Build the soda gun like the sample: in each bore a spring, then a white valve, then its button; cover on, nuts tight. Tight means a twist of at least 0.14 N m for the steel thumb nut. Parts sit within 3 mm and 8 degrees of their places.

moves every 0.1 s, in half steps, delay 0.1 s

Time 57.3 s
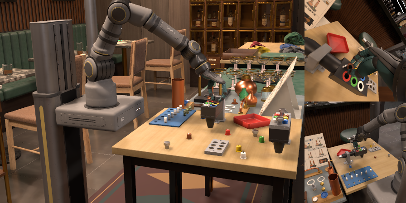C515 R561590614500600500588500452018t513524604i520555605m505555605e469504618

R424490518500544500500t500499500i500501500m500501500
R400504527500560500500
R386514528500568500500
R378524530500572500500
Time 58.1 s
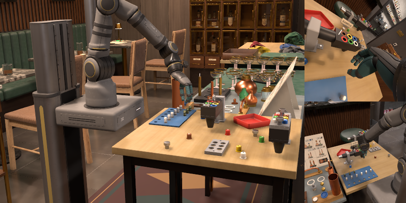C515 R526596623501600501536500407020t513523604i520555605m505556605e457497635

R397566525499562502500
R424566518499546502500
R452558511499528502500e554516467
R478538506
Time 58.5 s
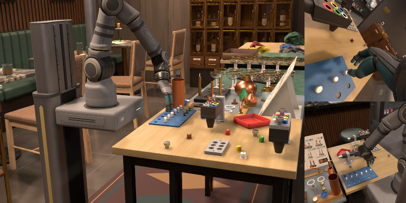C515 R512606627501600500507500400020t513523604i520555605m505556605e463499632

hold
R498506499502502501500
hold
hold
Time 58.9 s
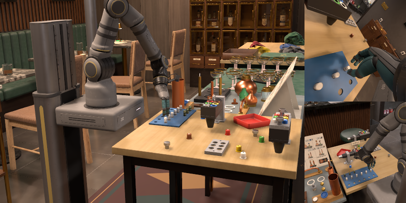C515 R511609627500600500504500400020t513523604i520555605m505556605e466500630

hold
R501510498
R501518498
R501526498
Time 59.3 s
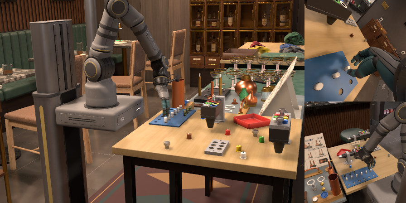C515 R511610627500600500505500400020t513523604i520555605m505556605e467500629

R501526498
R500522500
R500516500
hold
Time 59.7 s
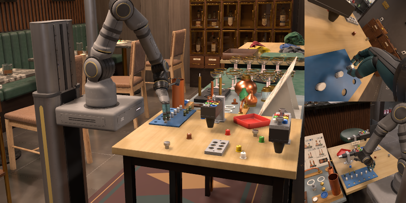C515 R511614627500600500505500400020t513523604i520555605m505556605e471502628

hold
hold
Rt500503500i500497500m500497500
Rt500505500i500495500m500495500
Rm500495500
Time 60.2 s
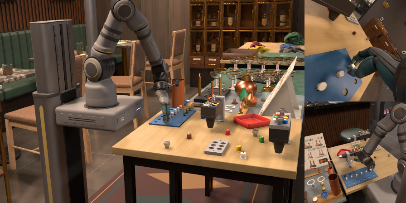C515 R511614627500600500505500400016t513525604i520553605m505553605e472503627

Rt500504500i500495500m500495500
Rt500504500i500495500m500495500
Rt500504500i500495500m500495500
Ri500494500m500495500
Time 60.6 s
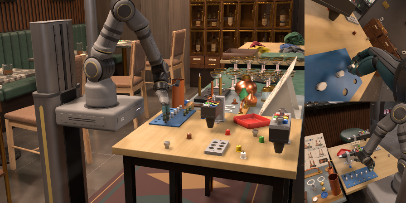C515 R511614627500600500505500400007t513528605i521548606m505548606e472503627

Ri499499499m500499499
Rt500505498i499499499m500499498
R501500498
hold
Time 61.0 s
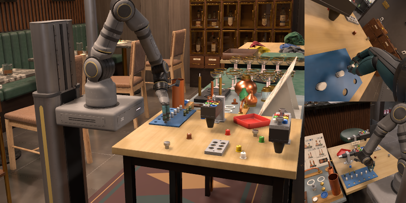C515 R511614627500600500505500400006t513529604i520548606m505548605e472503627

Ri499498499
hold
hold
R501480498
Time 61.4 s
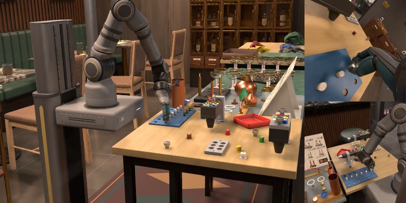C515 R511614627500600500505500400006t512529604i520548605m505548605e472503627

R506458497
R526426487500496500500
R551408476500494500500
R581400464500490500500
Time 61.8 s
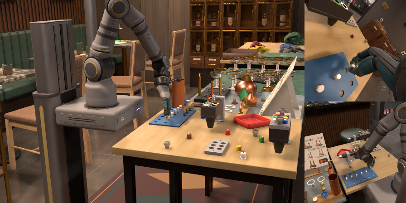C515 R515605626500600500506500400006t512529604i520548605m505548605e463499631

R606406453500488500500
R625418446500484500500
R633430439500484500500
R632446441500484500500
